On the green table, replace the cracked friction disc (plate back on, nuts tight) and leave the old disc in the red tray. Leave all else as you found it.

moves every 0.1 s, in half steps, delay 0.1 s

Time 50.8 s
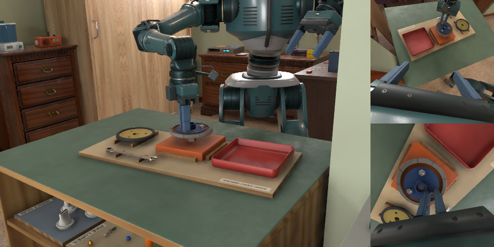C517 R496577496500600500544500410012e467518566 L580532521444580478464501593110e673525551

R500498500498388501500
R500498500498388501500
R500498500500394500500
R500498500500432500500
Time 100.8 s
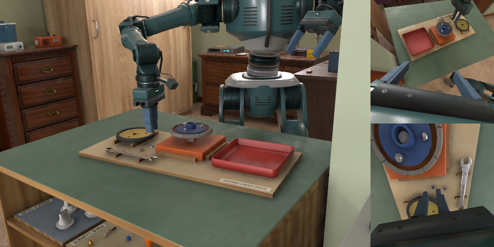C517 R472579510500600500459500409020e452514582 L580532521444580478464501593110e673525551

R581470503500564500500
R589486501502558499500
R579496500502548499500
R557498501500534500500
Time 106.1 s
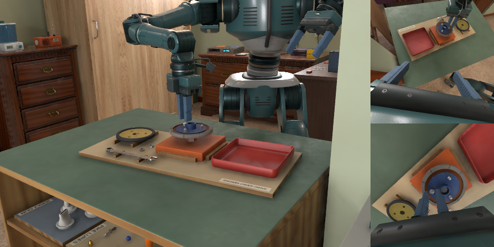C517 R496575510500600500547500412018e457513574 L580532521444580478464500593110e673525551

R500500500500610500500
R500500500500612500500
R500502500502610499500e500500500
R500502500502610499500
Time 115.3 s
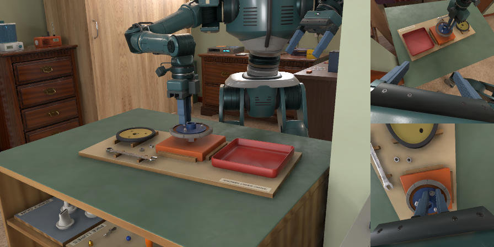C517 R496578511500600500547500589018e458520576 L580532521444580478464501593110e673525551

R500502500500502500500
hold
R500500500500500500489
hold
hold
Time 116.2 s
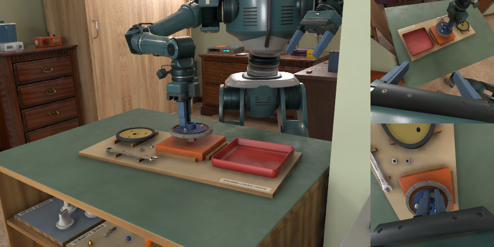C517 R496579510500600500543500590012e458521576 L580532521444580478464501593110e673525551

R500500500500394500500e496484498
R500500500498392501500
R500500500498392501500
R500500500498392501500
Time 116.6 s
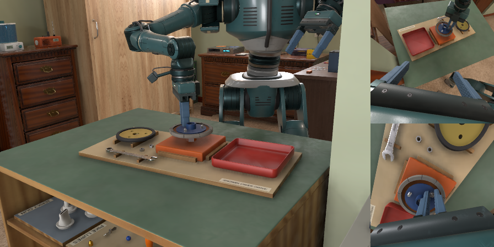C517 R496579510500600500469500595012e458518575 L580532521444580478464501593110e673525551

R500500500500392500500
R500500500500392500500
R500500500498392501500
R500500500498392501500
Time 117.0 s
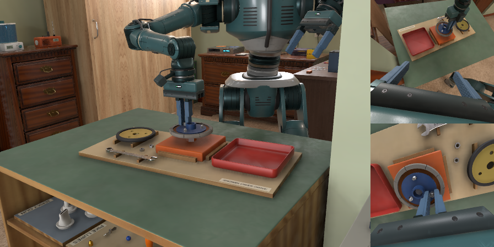C517 R496579510500600500410500544012e458517575 L580532521444580478464501593110e673525551

R500500500500392500500
R500498500500392500500
R500498500500392500500
R500498500499392498500
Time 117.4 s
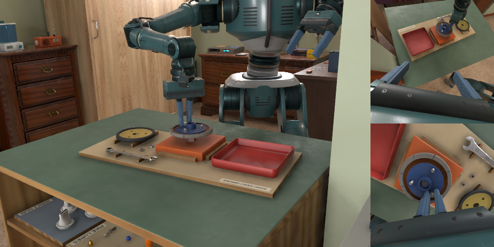C517 R496579510500600500406500465012e458516575 L580532521444580478464501593110e673525551

R500498500499392498500
R500498500498392501500e497488499
R500498500498392501500
R500498500500392500500
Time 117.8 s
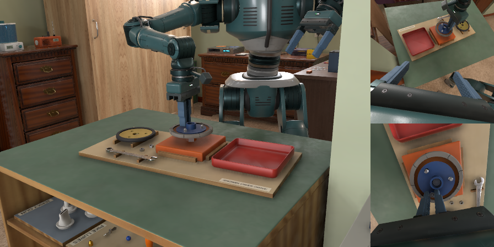C517 R496579510500600500460500408012e457514574 L580532521444580478464501593110e673525551

R500498500500394500500
R500498500498392501500
R500498500498392501500
R500498500500392500500
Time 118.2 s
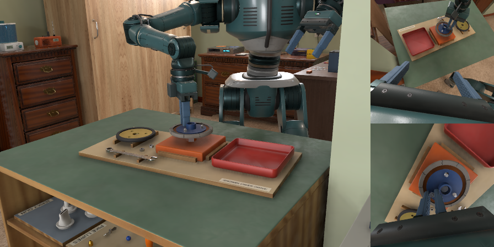C517 R496578511500600500538500408012e457513574 L580532521444580478464500593110e673525551

R500498500500392500500
R500498500500392500500
R500498500500392500500
R500498500498416501500
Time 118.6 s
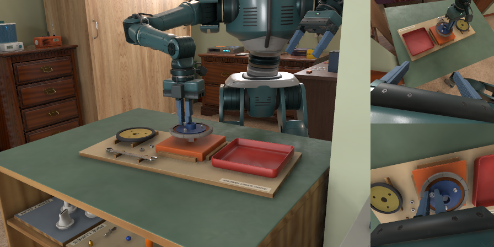C517 R496578511500600500593500463012e457512574 L580532521444580478464501593110e673525551

R500500500499460498500
R500500500500490500500
hold
R500500500500500500500
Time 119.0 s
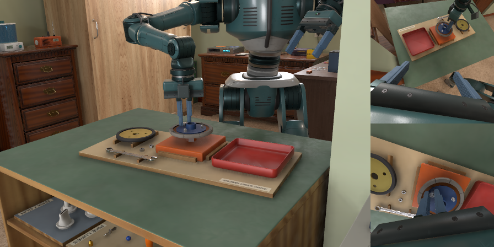C517 R496578511500600500600500501012e457512574 L580532521444580478464501593110e673525551

R500500500500500500510
R500500500500500500506
hold
hold
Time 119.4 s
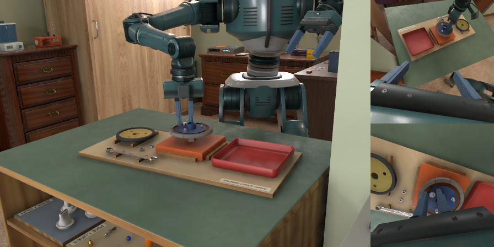C517 R496578511500600500600500501018e457512574 L580532521444580478464501593110e673525551

R500492500500508500500e499490498
R500478500500522500500
R500476500500548500500
R500488500500580500500
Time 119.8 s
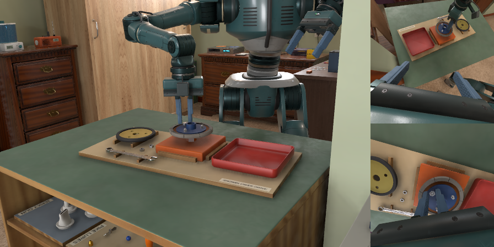C517 R496576511500600500600500493018e457510574 L580532521444580478464500593110e673525551

R500498500502602499500
R500500500502610499500
R500500500500612500500
R500502500500610500500
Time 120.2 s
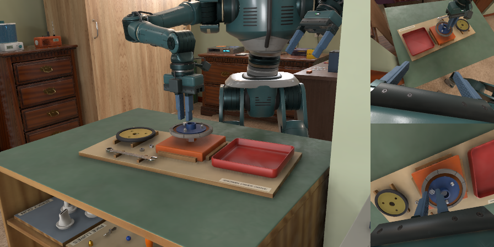C517 R496575510500600500572500431018e457511574 L580532521444580478464501593110e673525551

R500502500500612500500
R500500500502612499500
R500500500502610499500
R500500500500610500500e500498500
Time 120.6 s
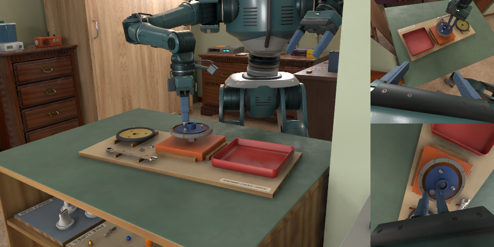C517 R496575510500600500498500400018e457512574 L580532521444580478464501593110e673525551

R500500500500612500500
R500500500500612500500
R498500501502612499500
R500500500502610499500
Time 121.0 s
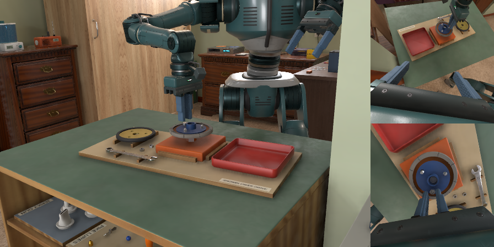C517 R496575510500600500425500434018e457513575 L580532521444580478464501593110e673525551

R500500500500612500500
R501500502501610502500
R500500500502610499500
R499500498500612500500
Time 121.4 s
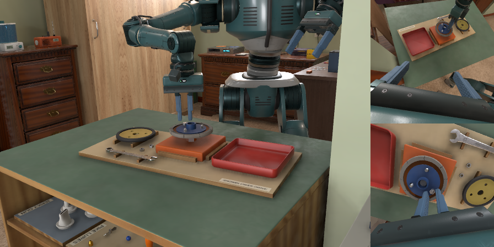C517 R496575511500600500401500511018e457515575 L580532521444580478464501593110e673525551

R500500500500612500500
R501500502502610499500
R500500500502610499500
R500500500500612500500e501498497
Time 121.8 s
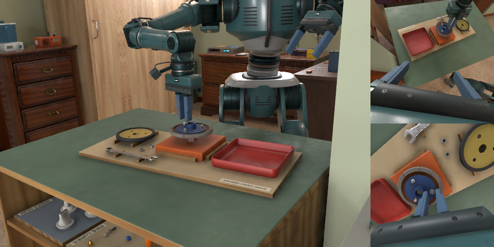C517 R496575511500600500441500581018e457516575 L580532521444580478464501593110e673525551

R500500500501612502500
R500500500502610499500
R500508500502592499500
R500522500500564500500
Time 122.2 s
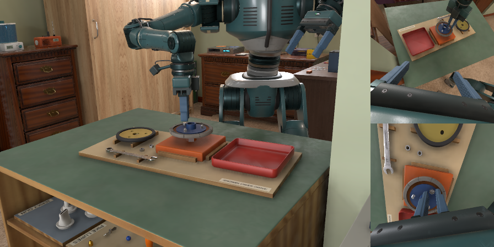C517 R496575510500600500520500598018e457517575 L580532521444580478464500593110e673525551

R500524500500536500500
hold
hold
hold
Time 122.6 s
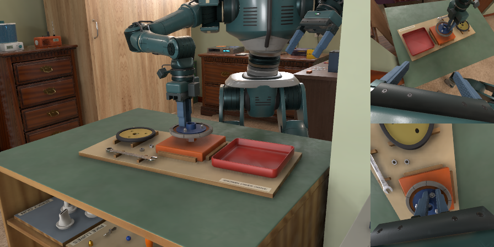C517 R496578511500600500549500587018e458519576 L580532521444580478464501593110e673525551

R500500500500500500489
R500500500
hold
hold
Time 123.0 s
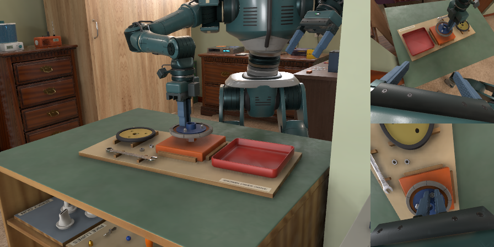C517 R496578510500600500549500587013e458519576 L580532521444580478464501593110e673525551

R500500500500476500500
R500500500500432500500
R500500500500402500500
R500500500498394501500
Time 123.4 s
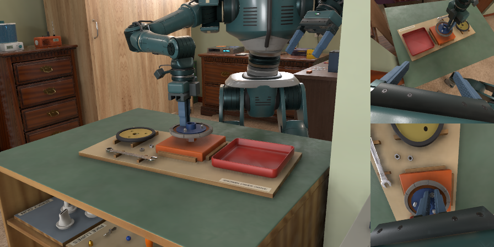C517 R496578510500600500528500596012e458519575 L580532521444580478464501593110e673525551

R501500502498392501500
R501500502500392500500
R501500502500394500500
R501500502500392500500
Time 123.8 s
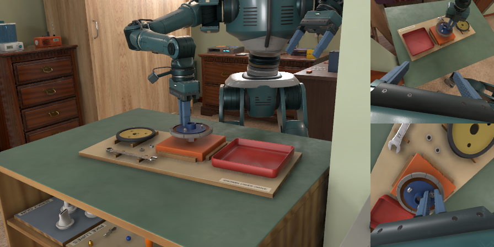C517 R496578510500600500451500587012e458517575 L580532521444580478464500593110e673525551

R501500502500392500500
R501500502500392500500
R501500502500392500500
R501500502500392500500e497488499
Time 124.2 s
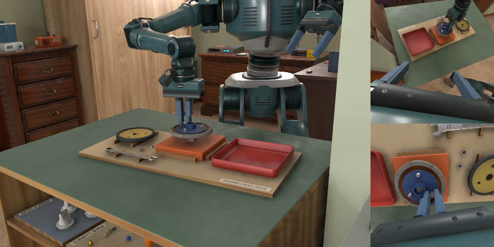C517 R496578510500600500403500525012e458516575 L580532521444580478464500593110e673525551

R501500502499392498500
R501500502499392498500
R501500502500392500500
R500500500498392501500
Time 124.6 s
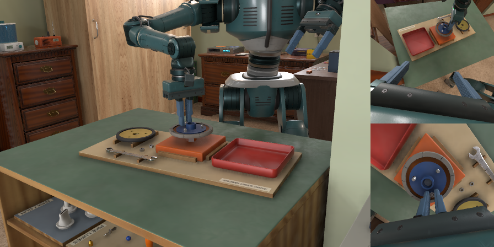C517 R496578510500600500415500448012e457514575 L580532521444580478464500593110e673525551

R500500500498392501500
R500500500500392500500
R500500500500392500500
R500500500498392501500
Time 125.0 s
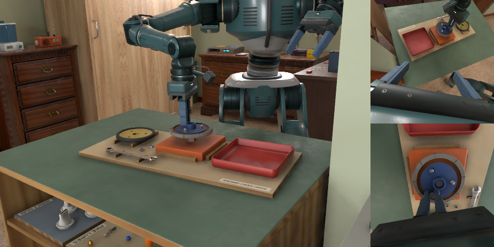C517 R496578510500600500479500402012e457514574 L580532521444580478464501593110e673525551

R500500500498392501500
R500500500500392500500e499488498
R500498500500392500500
R500498500500392500500
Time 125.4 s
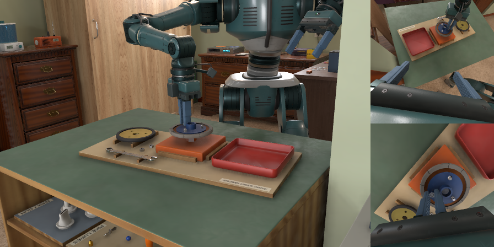C517 R496578511500600500556500417012e457512574 L580532521444580478464501593110e673525551

R500498500500392500500
R500500500498392501500
R500500500497416499500
R502500499500460500500
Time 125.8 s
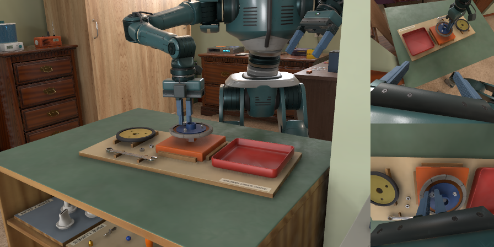C517 R496578511500600500599500483012e457511574 L580532521444580478464501593110e673525551

R502500499500490500500
hold
hold
R500500500500500500510
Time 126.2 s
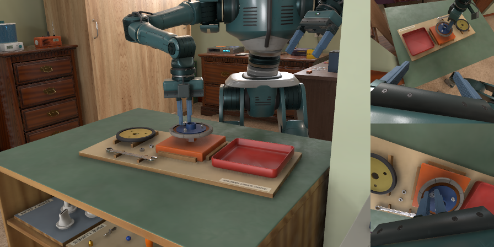C517 R496578511500600500600500501012e457511574 L580532521444580478464501593110e673525551

R500500500500500500506
hold
hold
R500492500500508500500
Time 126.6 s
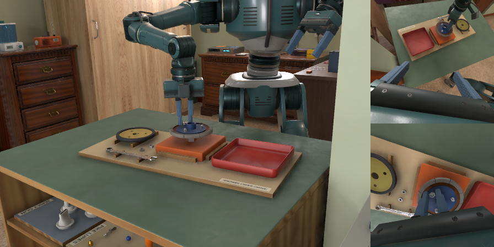C517 R496578511500600500600500501018e457511574 L580532521444580478464501593110e673525551

R500480500500522500500
R500478500500548500500
R500488500500582500500
R500498500502604499500
